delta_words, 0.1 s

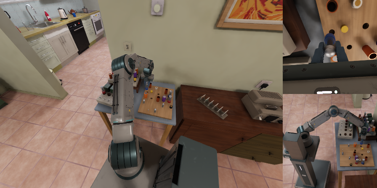R 53 653 731, 0 100 0, 94 0 -35, 26. Base. Head -67 47. Camera 772, 0 73 68, 100 0 0

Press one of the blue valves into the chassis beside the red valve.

R left 28 up 45 near 5 tipaway 0 close 26 B500500500 E500500
